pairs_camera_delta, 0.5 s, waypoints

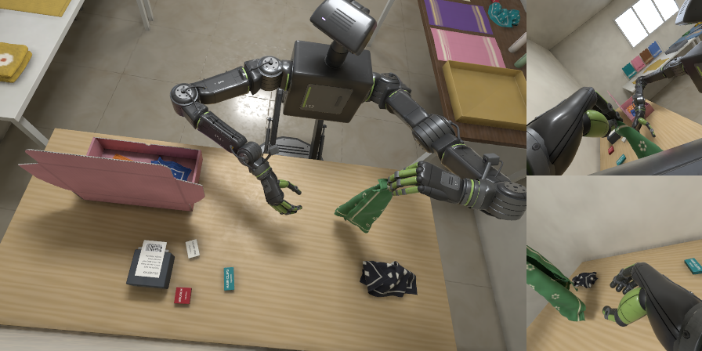R 115 81 965, 82 32 48, -9 89 -44, 38, tips 15 21 124, 21 73 125, 4 73 125, -13 74 121, -28 76 109. L 327 10 719, -60 13 79, 71 54 45, 0, tips 11 -47 123, 22 -45 124, 3 -50 126, -12 -46 122, -28 -49 109. Base. Camera 1082, 10 -42 -90

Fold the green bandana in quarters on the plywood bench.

R: position x=+10 y=+9 z=+0 rotation rx=+0.3 ry=+1.0 rz=-2.3 grip=+1 thumb thumb_x=+0 thumb_y=+0 thumb_z=+0 index index_x=+0 index_y=-1 index_z=+0 middle middle_x=+0 middle_y=+0 middle_z=+0 ring ring_x=+0 ring_y=+0 ring_z=+0 little little_x=+0 little_y=+0 little_z=+0 | L: position x=+0 y=-1 z=+0 thumb thumb_x=+8 thumb_y=-28 thumb_z=-16 index index_x=-3 index_y=+15 index_z=-8 middle middle_x=+2 middle_y=+10 middle_z=-5 ring ring_x=+0 ring_y=+0 ring_z=+0 little little_x=+0 little_y=+1 little_z=+0 | base forward=+0 left=+0 turn_left=+0.0
